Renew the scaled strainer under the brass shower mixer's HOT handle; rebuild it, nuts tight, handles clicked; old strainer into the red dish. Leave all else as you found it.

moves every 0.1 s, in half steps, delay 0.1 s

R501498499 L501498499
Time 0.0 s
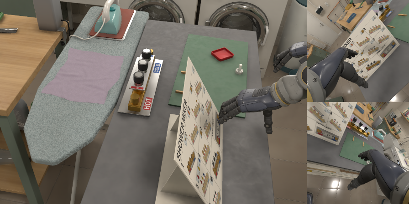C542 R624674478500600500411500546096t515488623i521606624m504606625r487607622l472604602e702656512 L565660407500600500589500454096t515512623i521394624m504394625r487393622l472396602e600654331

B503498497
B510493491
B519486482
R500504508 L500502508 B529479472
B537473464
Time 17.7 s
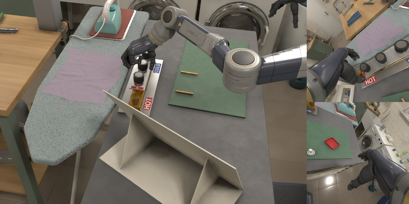C542 R643674570500600500435500576096t515488623i521606624m504606625r487607622l472604602e728656573 L495687502501600499598499481065t515493624i524413625m507413625r490460566l479461559e562635428

hold
hold
hold
L501514499t500496500i500505500m500504500
L500530500t500495500m500505500
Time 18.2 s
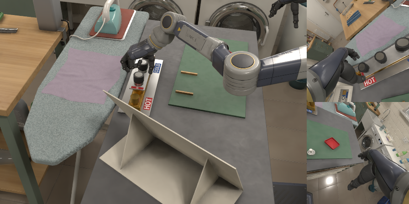C542 R643674570500600500435500576096t515488623i521606624m504606625r487607622l472604602e728656573 L494689502500600500598500481065t515493624i524414625m507413625r490460566l479461559e562637429

L500536500t500495500i500505500m500505500
L501532499t500496500i500505500m500505500
L501518499t500496500i500505500m500505500
Lt500496500i500505500m500505500
Lt500496500i500505500m500504500
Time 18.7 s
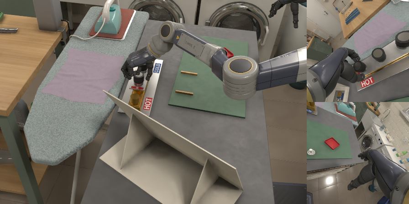C542 R643674570500600500435500576096t515488623i521606624m504606625r487607622l472604602e728656573 L494697502500600500598500482049t515486624i523422625m507421625r490460566l479461559e562642429

Lt500496500i500505500m500504500
Lt500496500i500505500m500504500
Lt500496500i500504500m500504500
Lt500496500i500505500m500504500
Lt500495500i501500500m500504500
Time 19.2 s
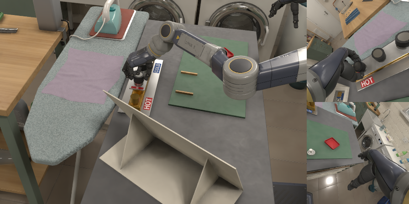C542 R643674570500600500435500576096t515488623i521606624m504606625r487607622l472604602e728656573 L494697502500600500598500482036t515480625i524429625m507428625r490460566l479461559e562642429

Lt500500499i500499500m500504500
Lt501494498i499504499m500502499r500500499
Lt502481496i499510498m499507498r500500497l500499498
L504496499t503471491i498515496m499512495l501500497
L504488499t503469490i498515496m499514495r500500497l501499497
L501476499i498516495r500500497l501499498
L501460499m500515495r500500497l500500498
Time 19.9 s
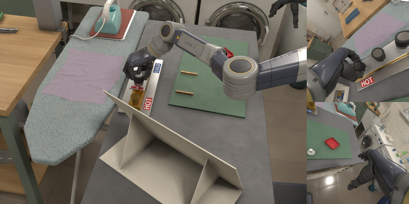C542 R643674570500600500435500576096t515488623i521606624m504606625r487607622l472604602e728656573 L494697502500600500598499482031t515476624i524430625m506430625r490460563l479461557e562642429

L506452497m500514495r500500497l500500498e497474497
L516454496t502470490i498516496r500500497l500500498e497472491
L530462493
L562494487r500499498l500499498
L596526482
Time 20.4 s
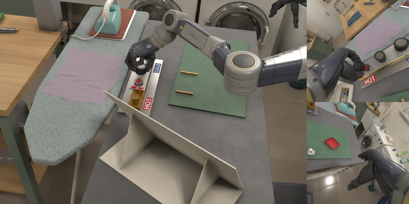C542 R643674570500600500435500576096t515488623i521606624m504606625r487607622l472604602e728656573 L497687501500600500598500482031t515477624i524431625m506431625r491460559l479460553e562636426

L618544475e516528445
L626550475r499499499l500499499e519530448
L629554475e519532459
L630554477
L629554475499502499500r500499499
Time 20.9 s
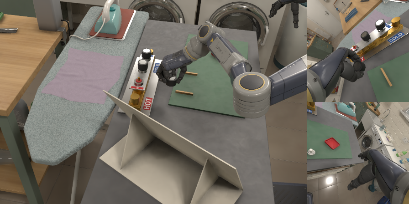C542 R643674570500600500435500576096t515488623i521606624m504606625r487607622l472604602e728656573 L527697495499600500598501482031t514477624i524431625m506431625r490458557l478458551e567643412

L626554475e520540481
L605556479e519540490
L578556486e516538499
L545550492e510528502
L518538496e506518503
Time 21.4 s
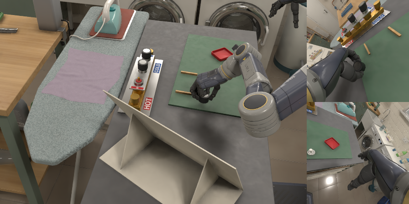C542 R643674570500600500435500576096t515488623i521606624m504606625r487607622l472604602e728656573 L556712490499600500598501481031t514477624i524431625m506431625r490458556l478458551e572654407

L504520499
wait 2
Lt503477494i498512497m500511496
Lt501492499i499504499m500504499
Lt500501500i500499500m500499500
Lt500501500i500498500m500498500
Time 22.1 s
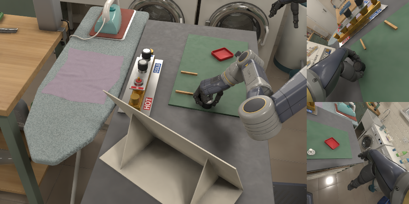C542 R643674570500600500435500576096t515488623i521606624m504606625r487607622l472604602e728656573 L558718490500600500598500481032t514478624i524431625m506431625r490458556l478458551e573657407

Lt500502500i500497500m500497500
Lt500503500i500496500m500496500
Lt501507500i500492500m500492500r500500503l501502502
L501494499t501506500i500494500m500494500r500501504l500501503
L501476499t501503500r500500505l500502505
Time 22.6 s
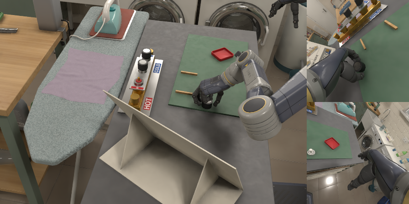C542 R643674570500600500435500576096t515488623i521606624m504606625r487607622l472604602e728656573 L558718490500600500598500481046t514484624i524423625m506423625r490458558l479459552e573657407

L497454500r500500504l500501504
L480438511r500500503l500500502e484472510
L457434525l500500502e476462521
L427442540r500500502e473462535
L404452551e474468545
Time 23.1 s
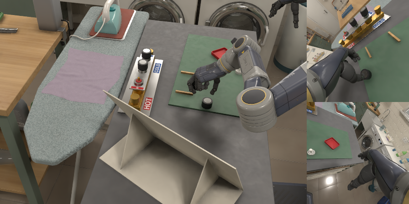C542 R643674570500600500435500576096t515488623i521606624m504606625r487607622l472604602e728656573 L551704493500600500598500481050t515486624i524422625m506421625r490458563l478460558e570651409

L394456555l501500501e475472555
L394456555r500501501l501500501e476470559
L394456555e479468562
L394456555r500501501l500500501e482468573
L396458554e487474576
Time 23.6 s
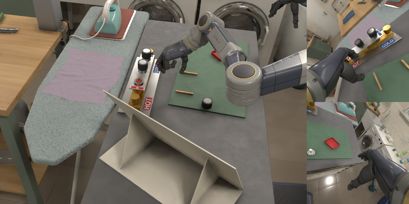C542 R643674570500600500435500576096t515488623i521606624m504606625r487607622l472604602e728656573 L522692509501600499598499481049t515486624i524422625m506421625r490459565l479461559e563642423

L399460554e493474582
L413472545e499480579
L433490534e503490569
L460526519e508512543
L483554505e508526520
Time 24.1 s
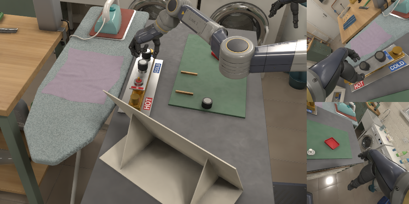C542 R643674570500600500435500576096t515488623i521606624m504606625r487607622l472604602e728656573 L499686521501600500598499481050t515486624i524421625m506421625r490460566l478461560e562636444

L497558497e506526509
L501542496
L503522497
L501506499
hold
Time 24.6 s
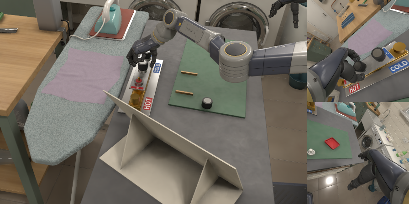C542 R643674570500600500435500576096t515488623i521606624m504606625r487607622l472604602e728656573 L498697522500600500598500481050t515486624i524421625m506421625r490460566l478461560e563641447

hold
Lt500496500i500504500m500504500
Lt500495500i500505500m500505500
Lt500495500i500505500m500505500
Lt500496500i500505500m500505500
Lt500496500i500505500m500505500
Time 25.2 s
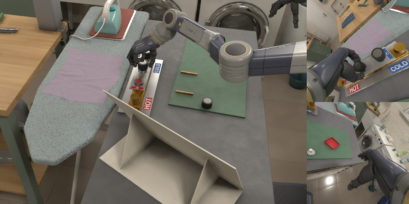C542 R643674570500600500435500576096t515488623i521606624m504606625r487607622l472604602e728656573 L498697522500600500598500481040t515481624i524426625m506426625r490460566l478461560e563641447

Lt500496500i500505500m500505500
Lt500501500i500501500m501500500
Lt501489498i499506499m500505499r500500499l500500499
Lt502477494i499511497m500510496r500500497l501500497
Lt503469490i498516495m499515494
L503488497r500500497l501499497
L503476497t503470490i498516496m500515495r500500497
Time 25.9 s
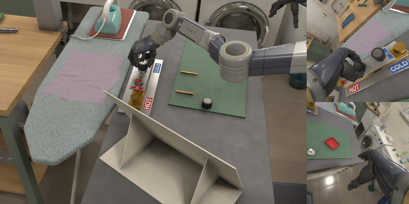C542 R643674570500600500435500576096t515488623i521606624m504606625r487607622l472604602e728656573 L498697522500600500598500481031t515477624i524431625m506430625r490460563l479461557e563641447

L501460499i498517495l500500498
L506452497r500500497l500500498
L516456496t502473491i498514496m499513495l500500498
L531464495t501478494i498511497m499510496r500499497l500499498
L564494488t502478494l500499498e496500467
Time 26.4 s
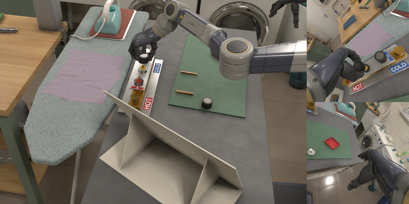C542 R643674570500600500435500576096t515488623i521606624m504606625r487607622l472604602e728656573 L499688521500600500598500481031t515477624i525431625m506431625r490460559l479460554e562637445

L595526480m500510497l500499498e499516450
L616546474t502476493i498512497m500511496r499499499e502526451
L626552472t503473492i498513497m500512496
L631554474t503470490i498515496m500514495r500499499
L629554475t503469490r500499499e510538479
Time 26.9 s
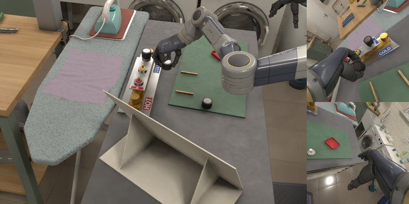C542 R643674570500600500435500576096t515488623i521606624m504606625r487607622l472604602e728656573 L524695516499600500598501481031t515477624i524431625m506430625r490458557l478459551e562642432

L628554477m499515495e510534487
L625554477e513540496
L605556479e514542503
L578556483e513538507
L544550491t503473491i497514496m500513495e510528507
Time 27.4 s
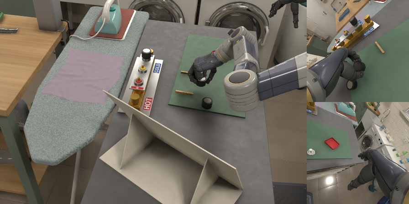C542 R643674570500600500435500576096t515488623i521606624m504606625r487607622l472604602e728656573 L556709510499600500598501481031t515477624i524431625m506431625r490457556l478459551e566652428

L517538497t503478494i498511497m500510497
L504520499
hold
Lt503476493i498512497m500511496
Lt503474492i498514496m500513495
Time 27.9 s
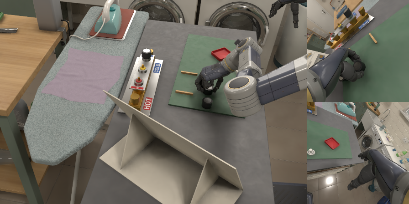C542 R643674570500600500435500576096t515488623i521606624m504606625r487607622l472604602e728656573 L562718509500600500598500481031t515477624i524431625m506430625r490457556l478459551e567657429

Lt502479494i498511497m500510496
L501500499500498500500t500493499i500504499m500503499
Lt500501500i500499500m500499500
Lt500502500i500498500m500498500
Lt500503500i500497500m500497500
Lt500504500i500496500m500496500
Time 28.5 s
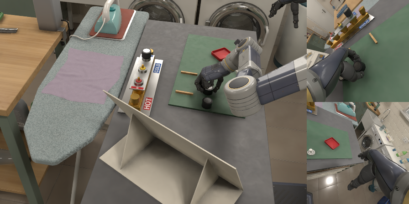C542 R643674570500600500435500576096t515488623i521606624m504606625r487607622l472604602e728656573 L562718509500600500598500482035t515479624i524429625m506429625r490457556l478459551e567657429

Lt500507500i500492500m500493500r500500503l500500503
Lt500505500i500494500r500501504l500501503
L501494499r500502507l501502506
L501476499r500501504
L497454500r500499503l500500503
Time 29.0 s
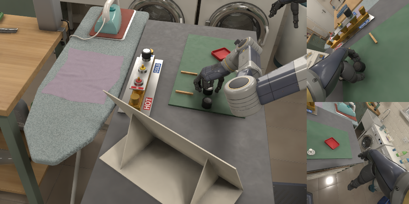C542 R643674570500600500435500576096t515488623i521606624m504606625r487607622l472604602e728656573 L562717509500600500598500482049t515486624i524421625m506421625r490459561l478460555e567657429

L479438510r500500502l500500502e487468507
L457434522t500499500r500500502e484460515
L429442538e485462525
L406454552r500501501l500500501e487466535
L394458555r500501501e489466544
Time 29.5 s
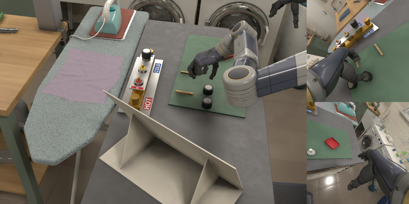C542 R643674570500600500435500576096t515488623i521606624m504606625r487607622l472604602e728656573 L553703514500600500598500482049t515485624i524421625m506421625r490459565l479461559e564649432

L394458555501502501500e494470548
L396458554e496470557
L396458554e500472566
L394458555e506470578
L399460554e513468588
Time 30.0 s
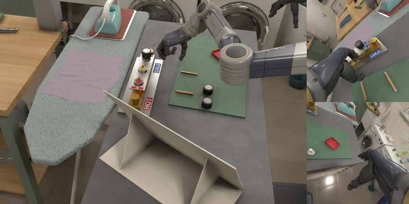C542 R643674570500600500435500576096t515488623i521606624m504606625r487607622l472604602e728656573 L524692530501600499598499481049t515485624i524421625m506421625r490460566l478461560e562640446

L412472547
L430488537
L457522519
L483550505
L497556497
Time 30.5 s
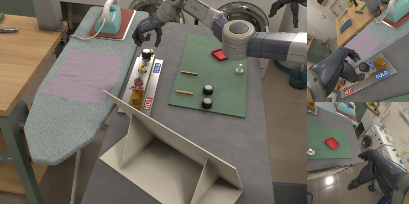C542 R643674570500600500435500576096t515488623i521606624m504606625r487607622l472604602e728656573 L502688541501600500598499481049t515485624i524421625m506421625r490460566l478461560e567636466

L501542496
L501522496
hold
hold
hold
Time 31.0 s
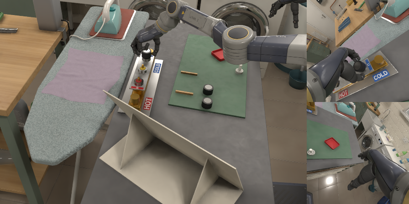C542 R643674570500600500435500576096t515488623i521606624m504606625r487607622l472604602e728656573 L502697541500600500598500481049t515485624i524421625m506421625r490460566l478461560e569640468

hold
hold
hold
L501498496
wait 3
Lt500495500i499505500m501505500
hold
Lt500495500i500505500m500505500
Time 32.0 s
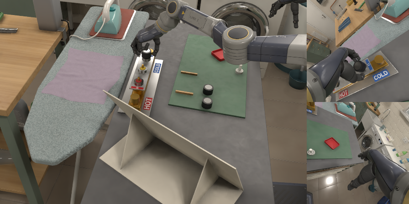C542 R643674570500600500435500576096t515488623i521606624m504606625r487607622l472604602e728656573 L501697541500600500598500481047t515484624i524422625m506422625r490460566l478461560e569640467

Lt500496500i500505500m500505500
Lt500496500i500505500m500505500
Lt500496500i500505500m500505500
Lt500495499i500503499m500502499
Lt501483496i499508498m499507497r500500498l501500498
Lt502472491i498513496m499512495r500500497
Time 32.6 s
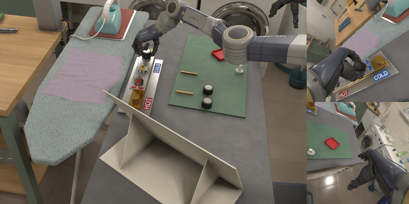C542 R643674570500600500435500576096t515488623i521606624m504606625r487607622l472604602e728656573 L501697541500600500598500481034t515479625i524429626m507429625r490460566l478461560e569640467

L503496497t503470490i498515496m499514495r500500497l501500497
L503488497t503470490i498516496m500515495r500500497
L501476496r500500497l500500498
L501460499i498517495r500500497l500500498
L506452497t503473491i498515496m500512495r500500497l500500498
